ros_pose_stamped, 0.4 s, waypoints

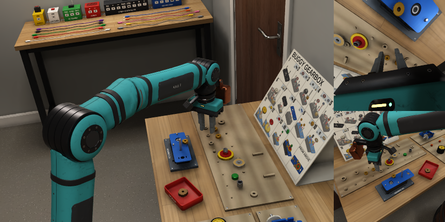R 747 -195 72, -1 0 -100, 24 97 0, 30. Camera -428 -597 928, 77 36 -53, 37 -93 -10
pose: {position: {x: 0.7470, y: -0.1954, z: 0.0725}, orientation: {x: -0.120, y: -0.993, z: 0.000, w: 0.003}}
gripper: {position: 0.0300}

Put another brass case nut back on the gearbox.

pose: {position: {x: 0.7818, y: -0.2237, z: 0.0483}, orientation: {x: 0.241, y: -0.971, z: 0.000, w: 0.002}}
